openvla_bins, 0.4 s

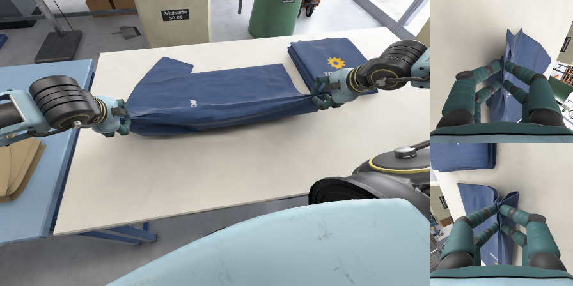R 324 -146 573, -8 0 100, 14 99 1, 2, tips 18 -13 129, 19 5 127, -19 7 128, -19 -11 130. L -266 -65 526, -8 0 100, -14 -99 -1, 2, tips 19 11 129, 19 -7 128, -19 -7 129, -19 9 130. Base. Camera 542, 0 -52 -86

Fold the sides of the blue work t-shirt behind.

131 153 131 133 127 129 0 128 128 128 128 128 128 128 128 128 128 128 128 131 153 131 129 128 128 0 128 128 128 128 128 128 128 128 128 128 128 128 128 128 128
